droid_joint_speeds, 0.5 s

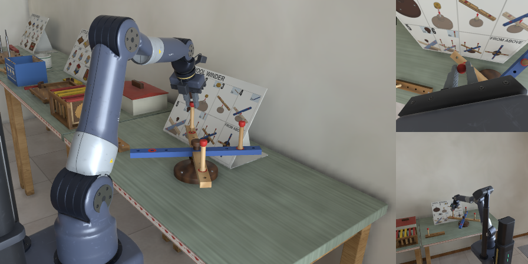R joints -16 29 69 0 57 1, 612 159 199, 41 12 -91, 27 -96 0, 20. Torso joints 391. Base. Camera -358 -704 625, 70 60 -38, 66 -75 3

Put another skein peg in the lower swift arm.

[0.01, 0.02, 0.03, 0.00, -0.05, -0.01, 0.91, 0.000, 0.000, 0.000, 0.000]
